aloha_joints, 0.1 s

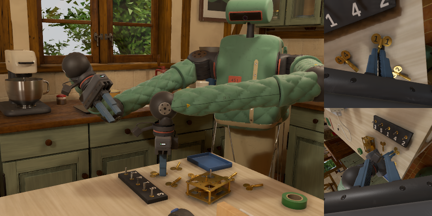R joints 61 35 -32 80 94 -89 43, 941 -246 193, 13 74 -66, -12 -65 -75, 29. L joints 90 12 -98 75 92 -82 -5, 878 -107 14, 0 0 -100, -93 -38 0, 5. Torso joints 607. Camera 1789 287 411, -90 -40 -19, -41 91 2
[1.578, 0.211, -1.707, 1.310, 1.606, -1.435, -0.089, 0.04, 1.066, 0.611, -0.561, 1.395, 1.636, -1.562, 0.755, 0.26, 0.607]

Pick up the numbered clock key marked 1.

[1.582, 0.213, -1.708, 1.312, 1.612, -1.430, -0.095, 0.00, 1.066, 0.611, -0.562, 1.395, 1.635, -1.561, 0.755, 0.26, 0.606]
